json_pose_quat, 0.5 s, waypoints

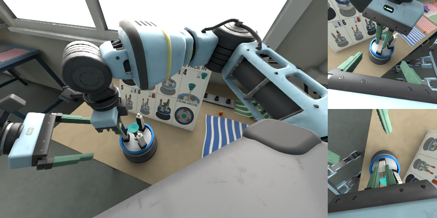R 420 24 968, 2 5 -100, 96 -27 1, 17. L 411 107 989, -1 -78 -62, -100 2 0, 108. Base. Head -25 50. Camera 193 -32 1279, 58 -27 -77, -42 -91 0
{"right": {"position": [0.420, 0.024, 0.968], "rotation": [0.012, -0.796, -0.605, -0.023], "gripper": 0.017}, "left": {"position": [0.411, 0.107, 0.989], "rotation": [0.310, 0.631, -0.642, 0.306], "gripper": 0.108}, "base": [0.000, 0.000, 0.000], "head": [-0.435, 0.874]}

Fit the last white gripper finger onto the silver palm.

{"right": {"position": [0.420, 0.024, 0.961], "gripper": 0.011}, "head": [-0.433, 0.875]}
